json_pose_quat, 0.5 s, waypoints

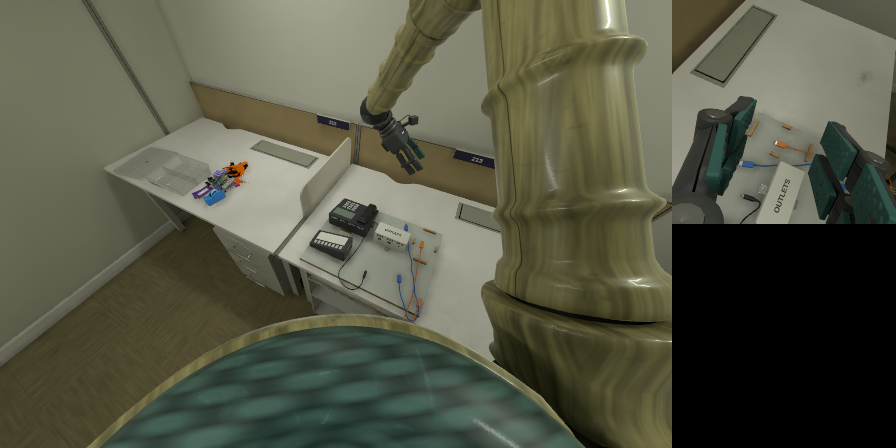R 753 -372 432, -28 -66 -69, -91 42 -4, 57. Camera 127 -10 899, 63 -8 -77, -13 -99 0
{"arm": {"position": [0.753, -0.372, 0.432], "rotation": [0.318, 0.487, -0.781, 0.227], "gripper": 0.057}}

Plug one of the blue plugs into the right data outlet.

{"arm": {"position": [0.750, -0.402, 0.312], "rotation": [0.223, 0.285, -0.919, 0.157]}}
